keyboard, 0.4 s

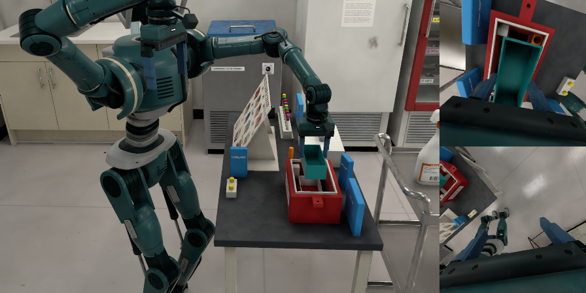R -126 309 952, 0 100 0, -48 0 -88, 110. L 296 688 1265, 0 100 0, -100 0 5, 65. Base. Camera 880, -1 46 89, 100 2 0

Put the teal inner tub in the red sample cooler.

L> d3 f9 w1 x7
